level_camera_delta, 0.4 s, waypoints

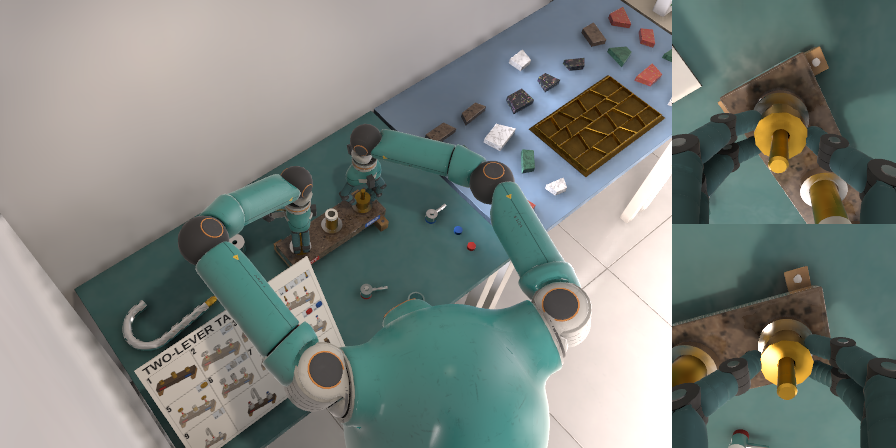R 77 1443 975, 0 100 0, 90 0 44, 31, tips 0 -24 145, 12 24 146, -12 26 146. L -77 1443 853, 0 100 -1, -12 1 99, 31, tips 0 24 145, 12 -25 146, -12 -24 146. Base. Camera 1545, 1 85 53, 100 -1 0

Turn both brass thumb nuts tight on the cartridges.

R501500499500600500485t500522491i500482494m500481494 L500499499501601499485t500478491i500519493m500518494 B500500500
